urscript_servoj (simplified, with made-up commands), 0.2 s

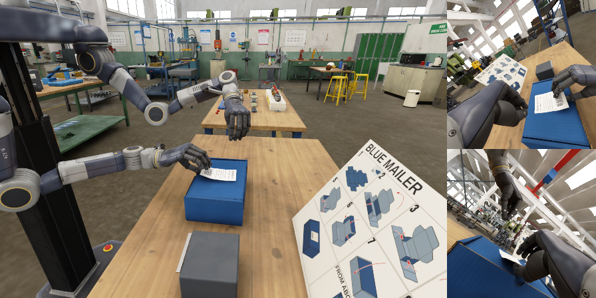R joints -57 4 15 85 -97 -42 95, 540 7 911, 83 -1 -56, 56 0 83, 18, tips 15 29 124, 21 62 126, 4 62 125, -13 62 122, -27 65 109. L joints -1 54 16 57 42 -97 -61, 616 93 986, 0 -35 -94, -42 85 -31, 0, tips 15 -42 124, 21 -52 126, 4 -49 125, -13 -51 121, -27 -53 109. Torso joints 600. Base. Camera 694 -619 1262, -14 90 -41, 99 15 0
right: servoj([-0.9895, 0.0690, 0.2701, 1.4820, -1.6990, -0.7274, 1.6635])
right: rq_move(207)
right: set_thumb([0.015, 0.029, 0.124])
right: set_index([0.021, 0.062, 0.126])
right: set_middle([0.004, 0.062, 0.125])
right: set_ring([-0.013, 0.062, 0.122])
right: set_little([-0.027, 0.065, 0.109])
left: servoj([-0.0242, 0.9377, 0.2858, 0.9972, 0.7378, -1.6902, -1.0720])
left: rq_move(255)
left: set_thumb([0.015, -0.042, 0.124])
left: set_index([0.021, -0.052, 0.126])
left: set_middle([0.004, -0.049, 0.125])
left: set_ring([-0.013, -0.051, 0.121])
left: set_little([-0.027, -0.053, 0.109])
set_torso([0.600])
set_base([0.000, 0.000, 0.0000])

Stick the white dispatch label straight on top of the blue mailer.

right: rq_move(209)
right: set_thumb([0.014, 0.030, 0.124])
right: set_middle([0.004, 0.062, 0.124])
left: set_thumb([0.015, -0.044, 0.123])
left: set_index([0.020, -0.049, 0.125])
left: set_ring([-0.013, -0.051, 0.122])
set_base([0.000, 0.000, 0.0002])
